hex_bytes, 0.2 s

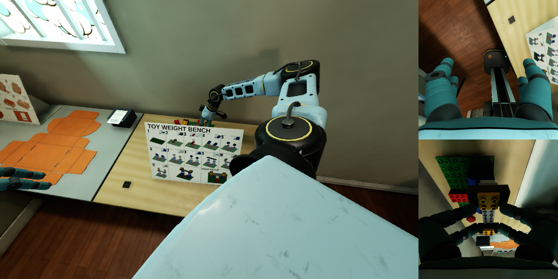R -34 584 528, -35 94 3, -16 -2 -99, 31, tips 19 -23 109, 19 24 109, -19 22 109, -19 -22 108. L -413 302 55, 0 100 0, 62 0 79, 112, tips 19 66 131, 19 -66 131, -19 -66 131, -19 66 131. Base. Head -52 54. Camera 1484, 0 81 59, 100 0 0

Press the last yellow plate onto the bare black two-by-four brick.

7D68096FB80381C800BAD8008008008008008008008008008007F980C800800800800800800000800800800800800800800800800800800800800800800800800
